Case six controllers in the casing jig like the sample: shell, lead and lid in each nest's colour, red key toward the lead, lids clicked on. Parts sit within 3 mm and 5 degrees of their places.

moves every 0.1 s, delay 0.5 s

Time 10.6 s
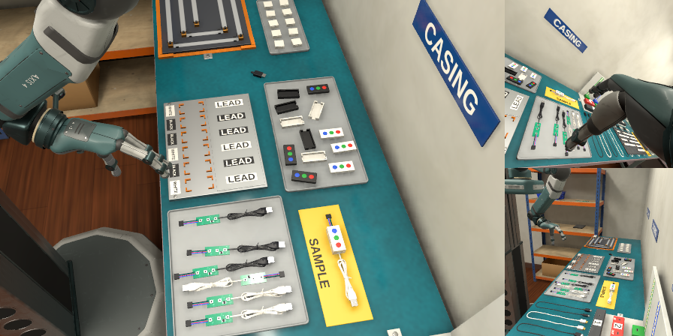C556 R451656357546588492585453475096t515488623i521606624m504606625e462560350

hold
R500500493501503504500
R501499482502507510500
R500498470504510515500
R498498463505513519500
R495497458507514521500
R492496453509515522500
R488497450512516523500
R483497448514516523500
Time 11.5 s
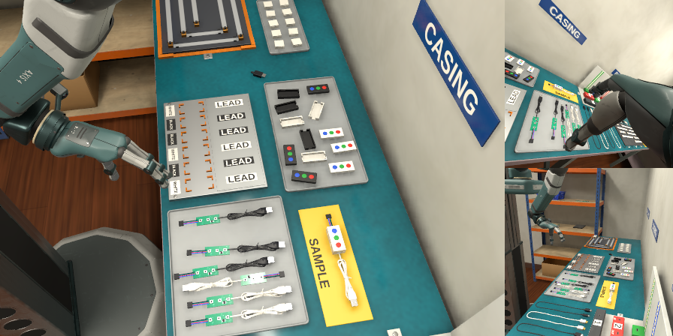C556 R451656350533594491588466466096t515488623i521606624m504606625e461549342

R477497450515516522500
R471498453517516520500
R468498458517515518500
R466498463517513516500
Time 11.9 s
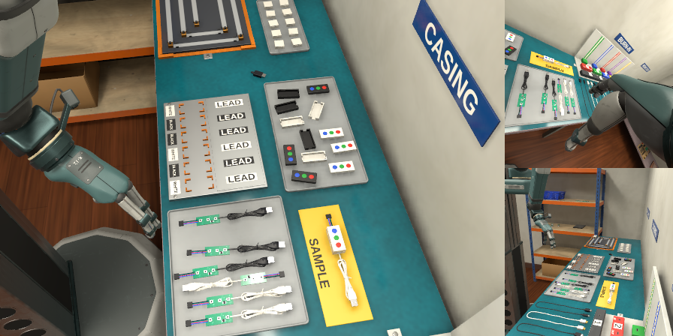C556 R447656331500600500583500444096t515488623i521606624m504606625e449521325

R467499470516512513500
R471500475514511510500
R480500484510507506500
R491500494
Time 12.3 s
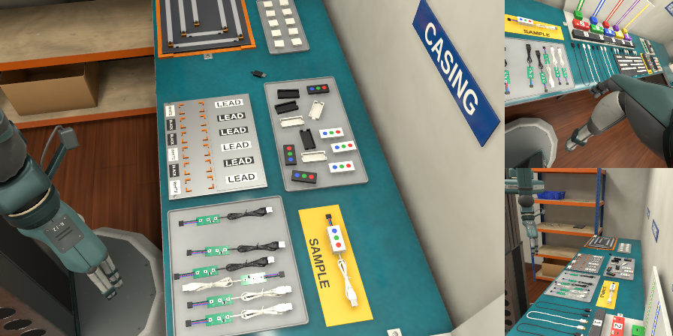C556 R435654313474593527562537431096t515488623i521606624m504606625e430507313

hold
hold
hold
hold
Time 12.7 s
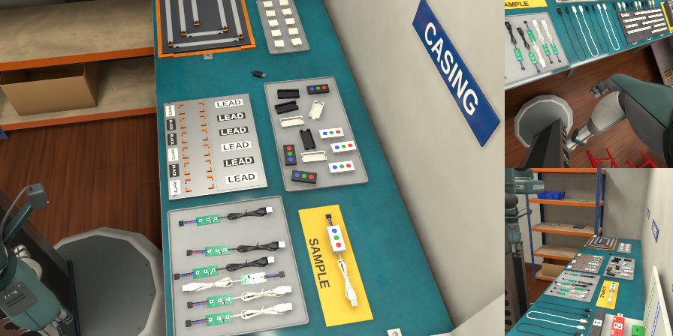C556 R423653303467580549545560433096t515488623i521606624m504606625e418507305

hold
hold
hold
hold
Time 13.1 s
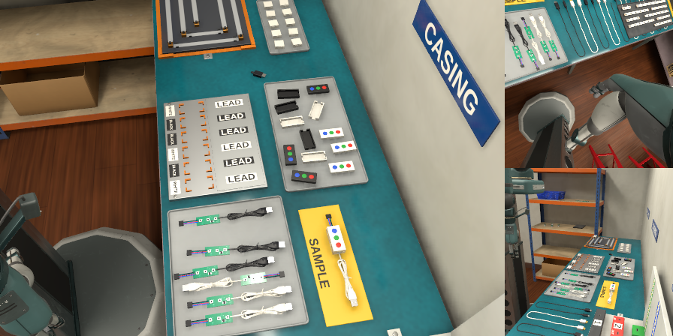C556 R422653303467580550544560433096t515488623i521606624m504606625e418507305

hold
Re497501505
Re497501505
Re495501509
R500499500e496500507
Re495501509
Re494502511
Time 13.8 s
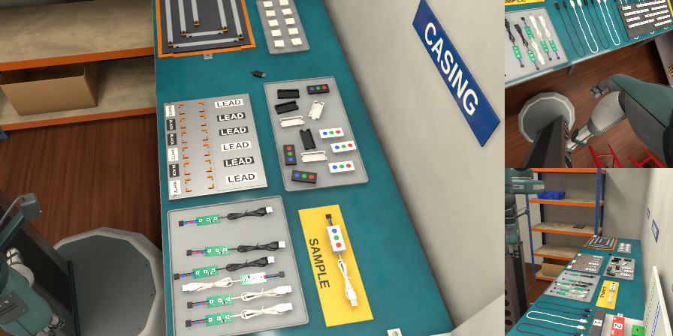C556 R422654303467580550544560433096t515488623i521606624m504606625e418507305

Re494501510
Re496501507
Re493503512
Re496502507
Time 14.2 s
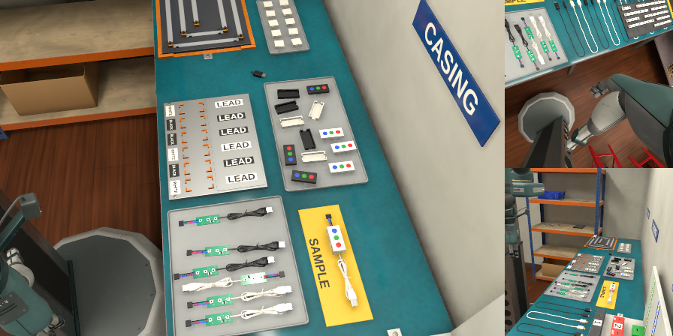C556 R423654303467580550545560433096t515488623i521606624m504606625e416508308

R500499500e495502510
Re493503512
Re493503513
Re493504513
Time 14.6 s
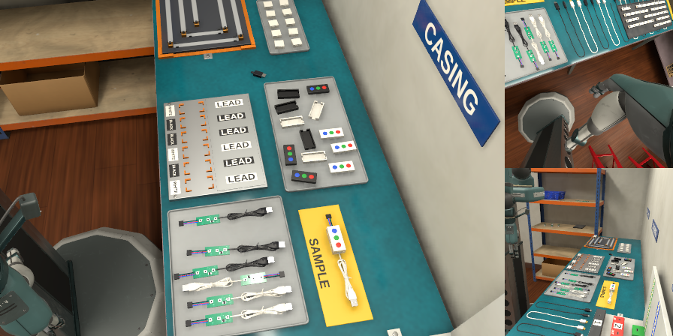C556 R423654303467580550545560433096t515488623i521606624m504606625e415508311

Re492505514
Re490507519
Re496503507
Re495504509
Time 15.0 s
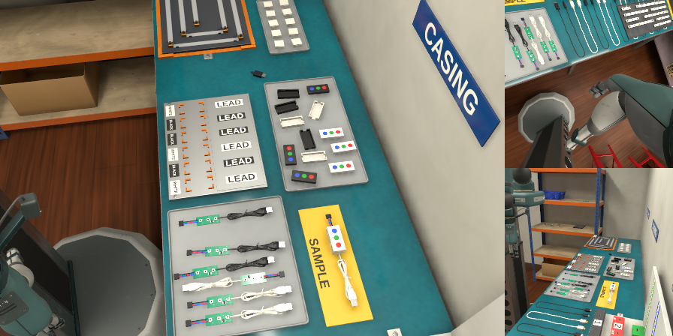C556 R422653303467580550545560433096t515488623i521606624m504606625e412509315

Re490509517
Re495504509
Re491509517
Re492507514
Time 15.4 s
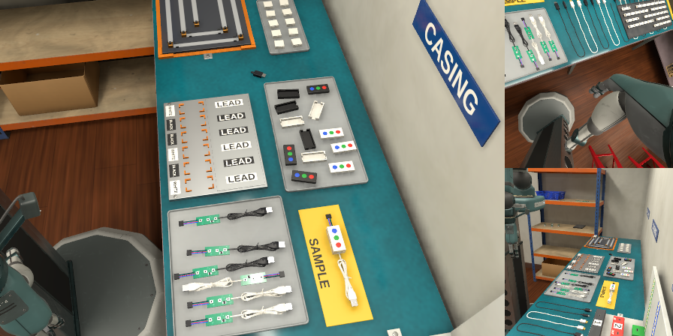C556 R423653303467580550545560433096t515488623i521606624m504606625e409511320

Re497503506
Re491510517
Re492508514
Re497503506
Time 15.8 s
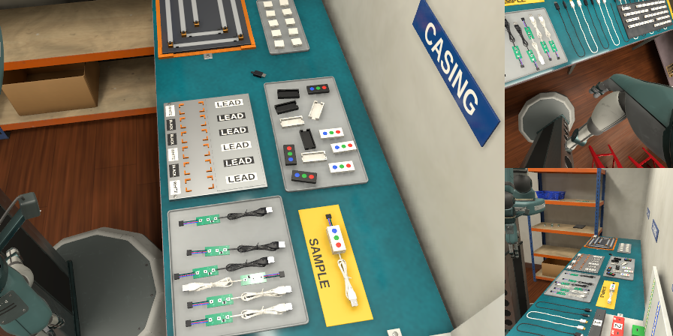C556 R422653303467580550545560433096t515488623i521606624m504606625e407512323

Re494507511
Re492508515
Re492508515
Re492509515
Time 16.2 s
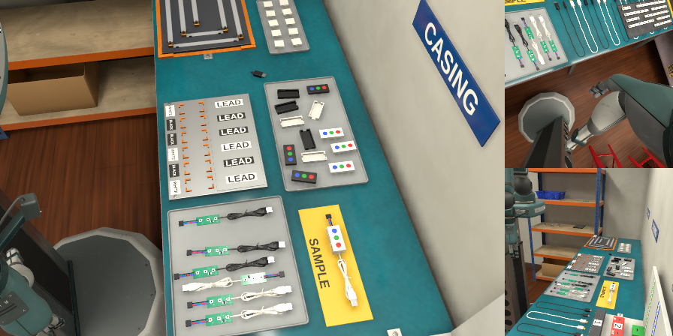C556 R423653303467580550545560433096t515488623i521606624m504606625e406513325

Re492509514
Re490513518
Re493510512
Re495508509
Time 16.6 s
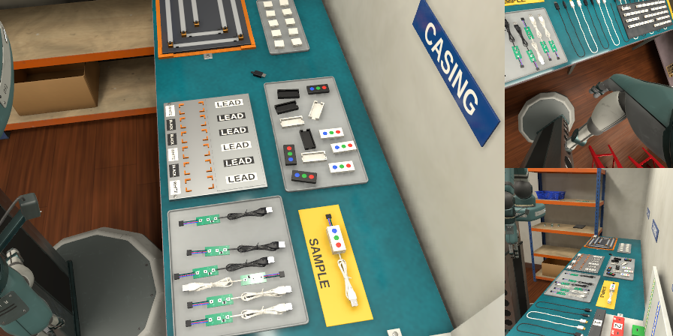C556 R423653303467580550545560433096t515488623i521606624m504606625e403516330

Re497505505
Re493510513
Re491512516
Re491512516
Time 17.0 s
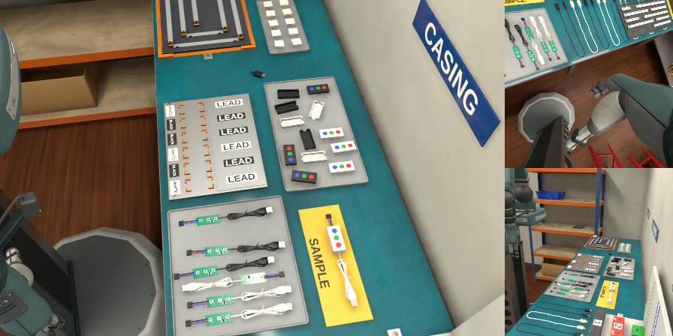C556 R422653303467580550545560433096t515488623i521606624m504606625e401518334

Re490517519
Re496507508
Re494510510
R500501500e493515513
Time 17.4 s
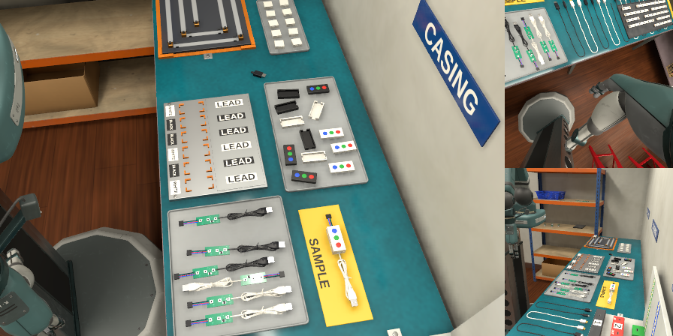C556 R422653303467580550545560433096t515488623i521606624m504606625e399522338

Re492515514
R500500500e492515514
Re493515513
Re494513511
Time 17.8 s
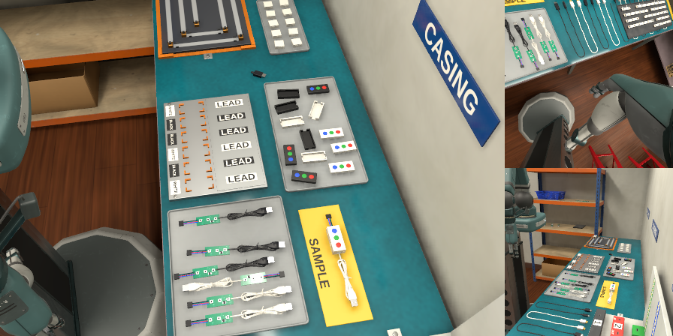C556 R423653303467580550545560433096t515488623i521606624m504606625e396526343

Re496510508
Re496509506
R500501500e497508505
Re497507504
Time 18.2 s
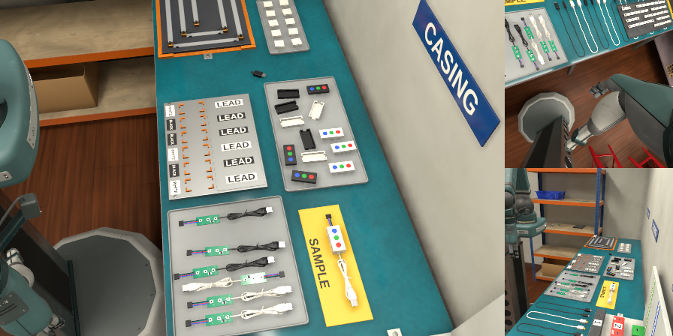C556 R423654303467580550545560433096t515488623i521606624m504606625e393532349

hold
Re498504502
hold
hold
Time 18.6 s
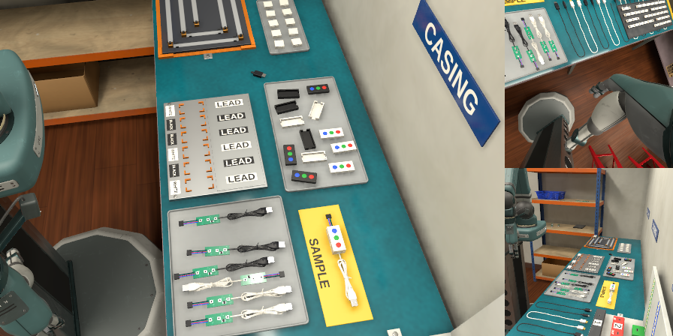C556 R423653303467580550545560433096t515488623i521606624m504606625e391536352

hold
hold
Rt504502501i500502499
Rt531521502i501510496m500507499
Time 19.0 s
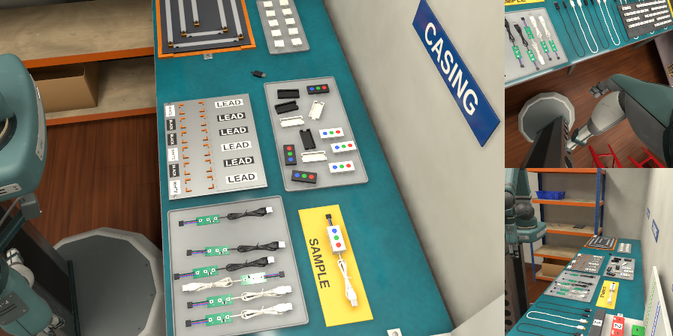C556 R422654303467580550544560434096t515488623i521606624m504606625e390538354

Rt555551491i503526485m500518496
Rt555579471i505533477m500532489
Rt521590454i505528477m500537480
Rt491570459m500524485
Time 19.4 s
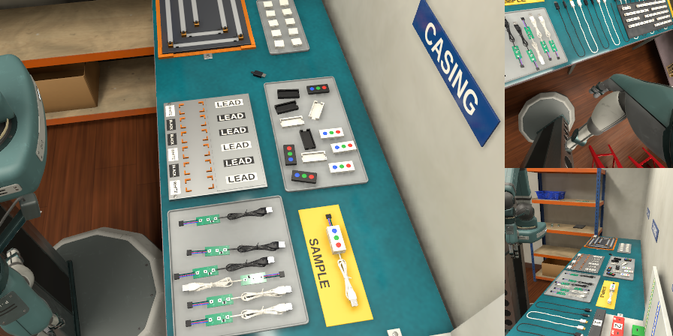C556 R423654303467580550544560433096t516488623i521606624m504606625e390538354

Rt479539476
Rt488513493i500499500m500504496
Rt495499504i498461519m500482513
Rt496486514i495417505m501432519
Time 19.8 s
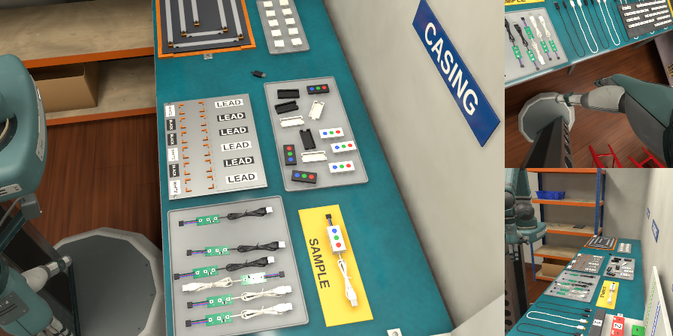C556 R423654303467580550544560433059t580562599i525635607m504638615e390538354

Rt487476521i494408465m501396486
Rt476471519i496442446m501414444
Rt478478512
Rt486487506i500499485
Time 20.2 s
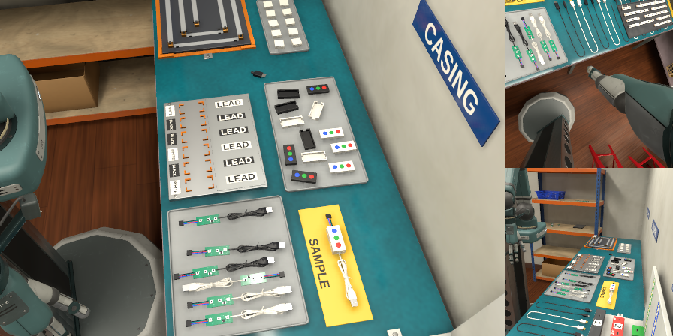C556 R423654303467580550544560433025t562599578i526631610m504647609e390538354

Rt496495501i500500494m500500491
Rt499497501i500501496m500500497
Rt517495505m501498510
Rt516496505i500501498m501503516
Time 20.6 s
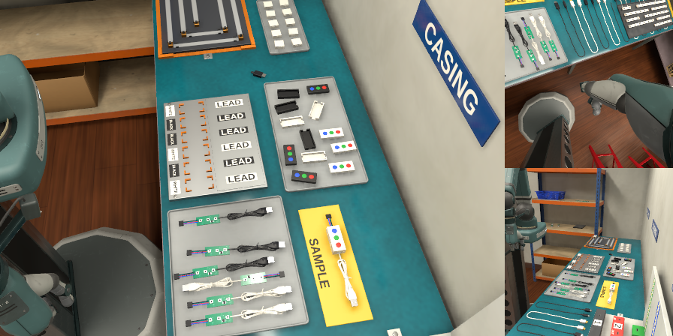C556 R423654303467580550544560433000t540572600i520541571m505540573e390538354

Rt514497503m500503516
Rt506498502m500502513
Rm500499510
Rt501498502m500499509
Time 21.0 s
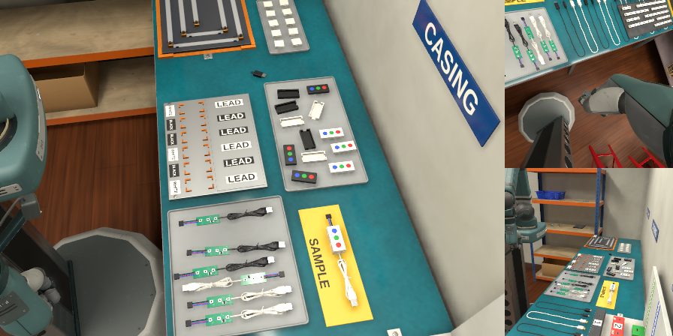C556 R423654303467580550544560433000t538565604i520542564m505539566e390538354

Rm500499509
Rm500500509
Rm500500509
Rm500501509
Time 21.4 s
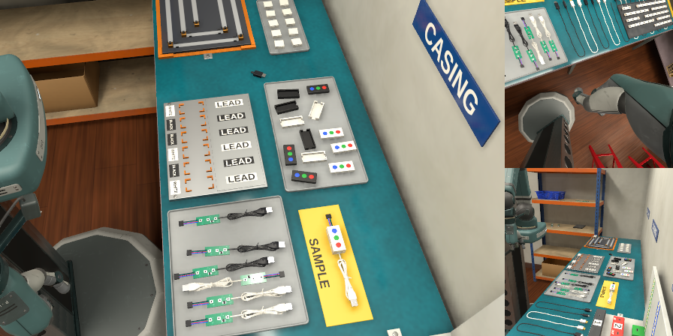C556 R423654303467580550544560433000t552561608i520542563m506541586e390538354

Rm499501509
Rm499502508
Rm500503508
R505500495499501500500m500503508
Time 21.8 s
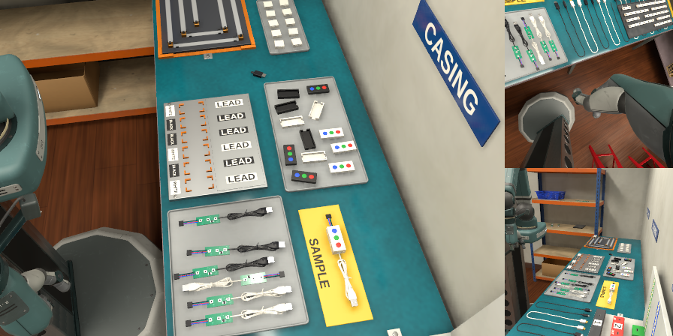C556 R423654303467580550544560433000t553560609i520542563m506540598e390538354

R514500483497502498500m500503508
R524500469495503497500m500503507
R533501458494504496500
R539501452493505495500
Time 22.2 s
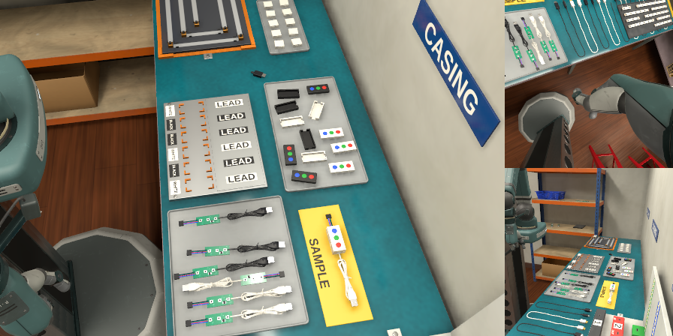C556 R423654303467580550544560433000t553560609i520542563m505543610e390538354

R542501449492506494500
R542501448491506493500
R542502448491506493500
R539510452492506493500
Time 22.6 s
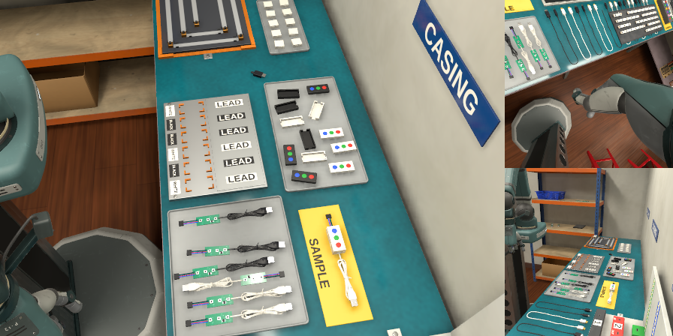C556 R432654291472584546544554428000t553560609i520542563m505546618e395541346

R534528459492505493500
R527544468492505492500
R520554477492505492500
R514554484493505493500
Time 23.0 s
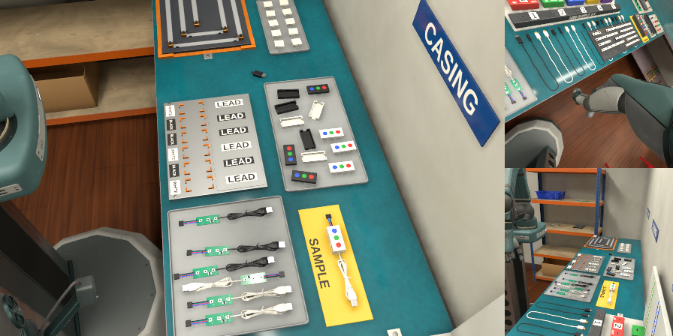C556 R451654268484591538541541419000t553560609i520542563m505546618e404548333

R509546488494504494500
R506532492495503496500
R502515497
R500503500499500499500
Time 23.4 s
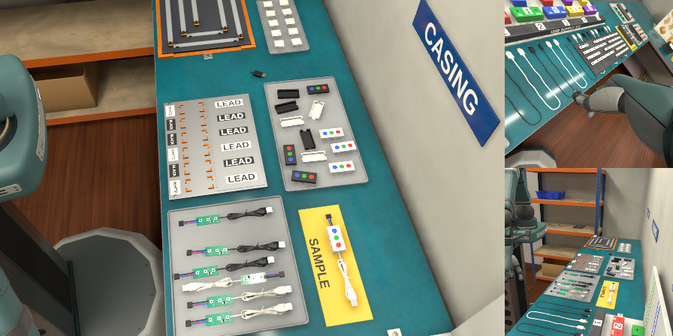C556 R464671253496596529538529412000t553560609i520542563m505546618e413560321

hold
hold
B500500502
B501500507
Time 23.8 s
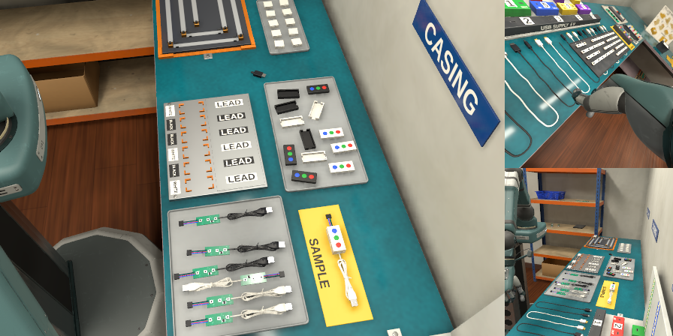C556 R467686249502597524536521409000t553560609i520542563m505546618e417567315

B503500517
B504500527
R501500501 B505500536
R500500501 B507500544
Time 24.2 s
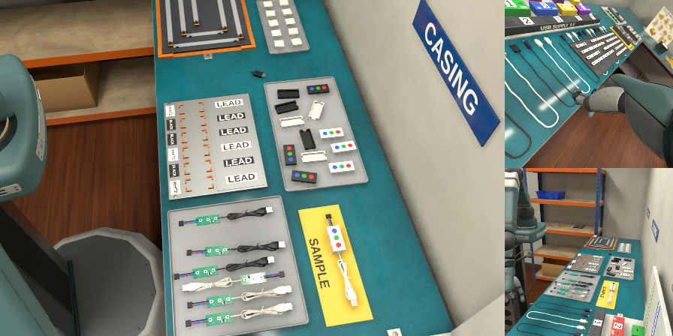C556 R467685250503597523536521409000t553560609i520542563m505546618e417567315

B508500551
R501500501 B509500558
B510501565
B511501570
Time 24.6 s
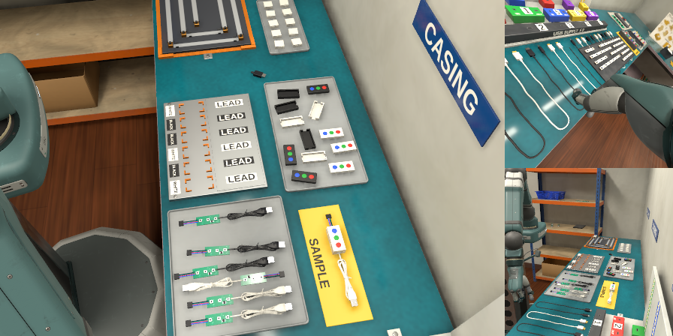C556 R477685258501597523543521412000t553560609i520542563m505546618e422567320

B511501573
R500500500 B512501576
B512501580
B513501581
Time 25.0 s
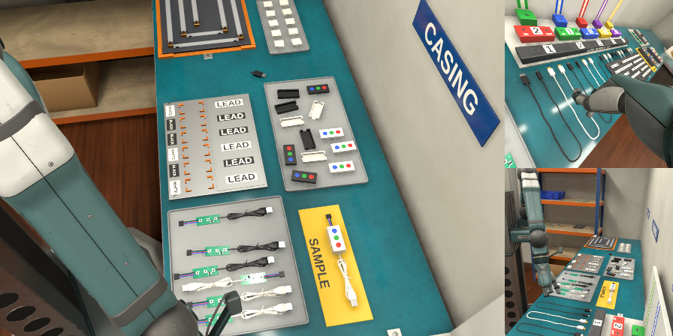C556 R498685281497597523557521421000t553560609i520542563m505546618e433567332

R500500501 B513501581
B512501580
B512501578
B512501574
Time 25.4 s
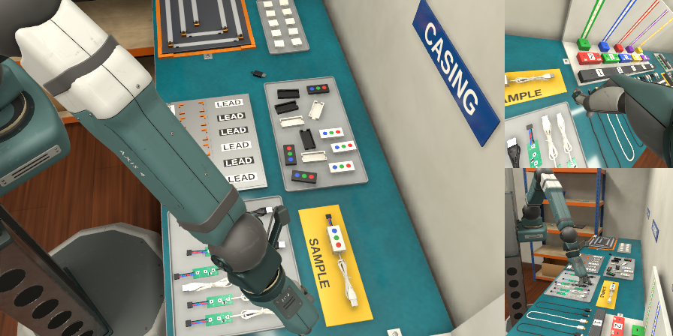C556 R519685315492597522574521436000t553560609i520542563m505546618e444567350

R500500500 B511501570
B510501565
B509501559
B508501552
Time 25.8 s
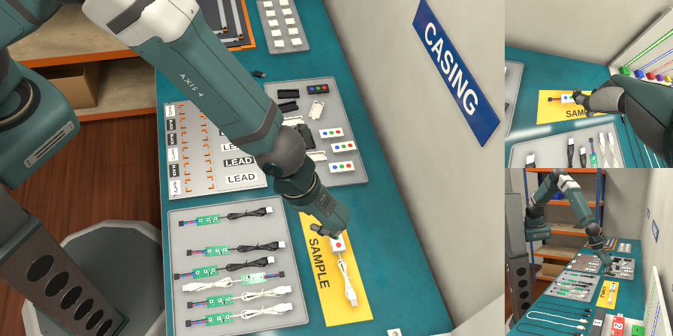C556 R531686356486597519587521456000t553560609i520542563m505546618e450567372

R500500500 B507501544
B505501536
R500500499 B504500528
B503500519
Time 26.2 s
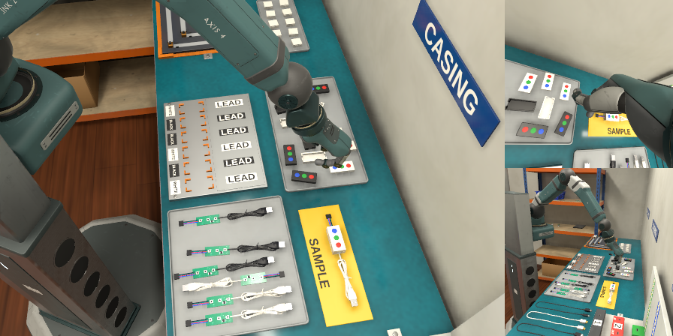C556 R534686391483597516594521475000t553560609i520542563m505546618e451567390

B502500510
R500500500
R500499499
hold
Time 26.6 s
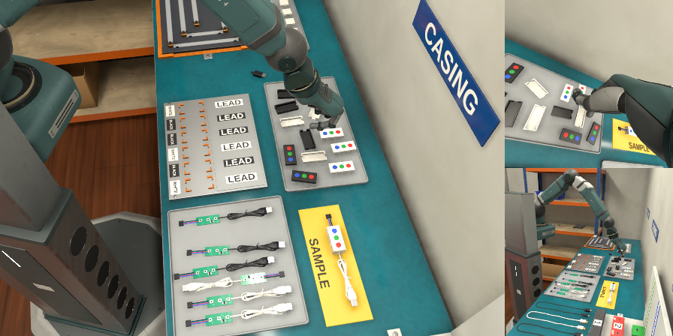C556 R532686411481597514597521485000t553560609i520542563m505546618e450567400

hold
R500501500499497501500
R500504501493484504500
R500508502487469507500
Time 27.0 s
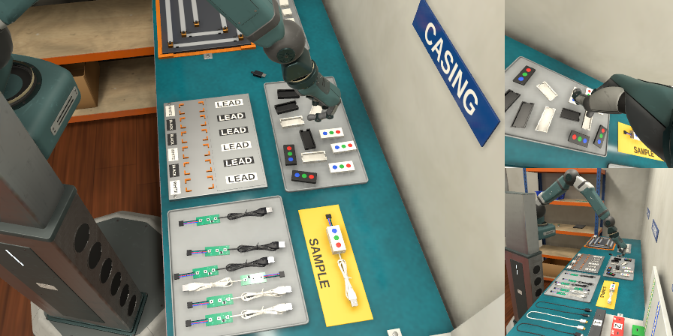C556 R532686414481597514597521487000t553560609i520542563m505546618e450567402

R502510501485462508500
R503512500486461508500
R504513501487460508500
R504513502488459509500
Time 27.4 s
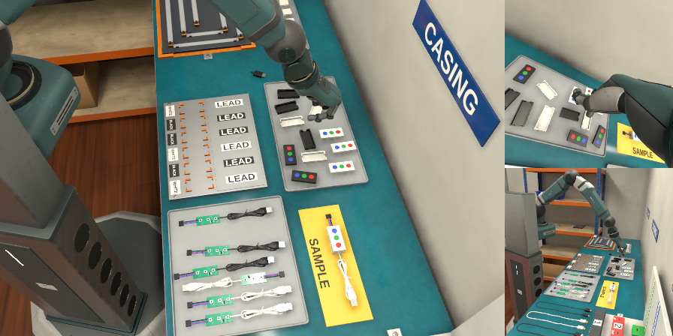C556 R531687414476597503597524502000t553560609i520542563m505546618e451568402

R504513502490459509500
R504514502491459509500
R504514503493459509500
R504515504494458509500
